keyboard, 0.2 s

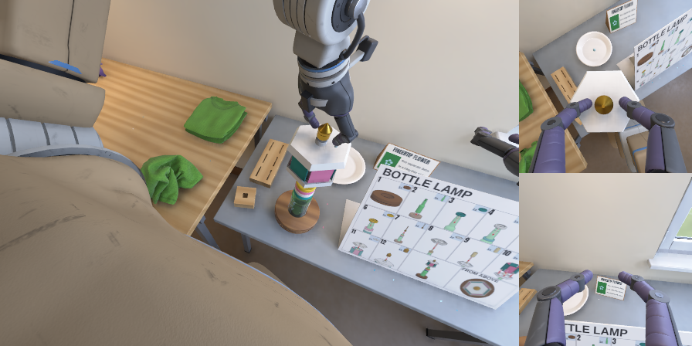R 444 271 270, 30 34 89, 95 1 -32, 38, tips 0 -27 146, 0 27 146. L 127 276 290, 30 93 22, 59 0 -81, 40, tips 0 28 146, 0 -28 146. Base. Head 40 55. Camera 666, 0 82 57, 100 0 0

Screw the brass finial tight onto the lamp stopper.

L> a1 r12
